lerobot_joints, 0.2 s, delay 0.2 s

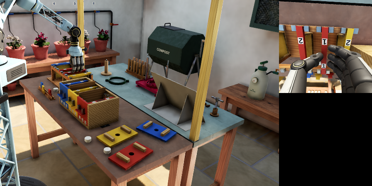R joints -27 66 -52 91 61 55 81, 789 -75 167, 0 -1 -100, -61 -79 0, 12, tips 0 -19 176, 30 17 178, 0 17 178, -30 17 178. Torso joints 616. Base. Camera -967 -969 832, 90 20 -40, 25 -97 7
{"j1.pos": -27.1, "j2.pos": 66.3, "j3.pos": -51.9, "j4.pos": 90.9, "j5.pos": 61.3, "j6.pos": 54.9, "j7.pos": 81.4, "grip.pos": 8, "thumb_x.pos": 0.0, "thumb_y.pos": -19.0, "thumb_z.pos": 176.0, "index_x.pos": 30.3, "index_y.pos": 16.6, "index_z.pos": 178.0, "middle_x.pos": 0.0, "middle_y.pos": 16.5, "middle_z.pos": 177.7, "ring_x.pos": -30.3, "ring_y.pos": 17.3, "ring_z.pos": 178.3, "t1.pos": 615.8, "forward.pos": 0.0, "left.pos": 0.0, "turn_left.pos": 0.0}

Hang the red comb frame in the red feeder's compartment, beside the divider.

{"j1.pos": -27.1, "j2.pos": 66.3, "j3.pos": -51.9, "j4.pos": 90.9, "j5.pos": 61.3, "j6.pos": 54.9, "j7.pos": 81.4, "grip.pos": 2, "thumb_x.pos": 0.0, "thumb_y.pos": -13.9, "thumb_z.pos": 176.0, "index_x.pos": 30.3, "index_y.pos": 11.6, "index_z.pos": 178.0, "middle_x.pos": 0.0, "middle_y.pos": 12.5, "middle_z.pos": 177.7, "ring_x.pos": -30.3, "ring_y.pos": 10.9, "ring_z.pos": 178.3, "t1.pos": 615.7, "forward.pos": 0.0, "left.pos": 0.0, "turn_left.pos": 0.0}
